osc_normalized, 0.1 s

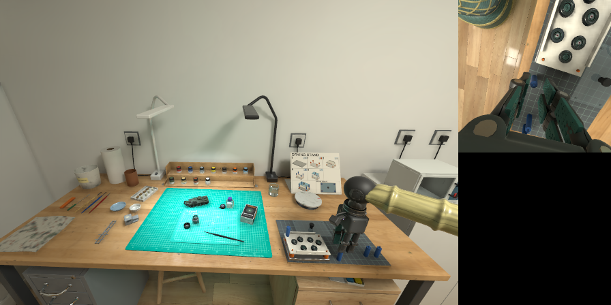R 545 -504 91, -2 0 -100, 98 -19 -2, 25. Base. Camera 142 -15 647, 91 -15 -38, -16 -99 0

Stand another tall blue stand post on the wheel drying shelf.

[-0.007, -0.001, -0.066, 0.000, 0.000, 0.000, 0.55, -0.001, 0.000, -0.001]
